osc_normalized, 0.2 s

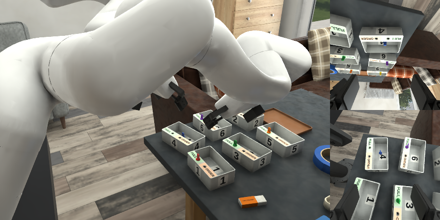R 625 5 137, -18 61 -77, 96 29 0, 89. L 523 110 165, 48 15 -87, -30 95 0, 89. Camera 228 -577 524, 33 82 -47, 92 -39 -2

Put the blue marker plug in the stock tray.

done
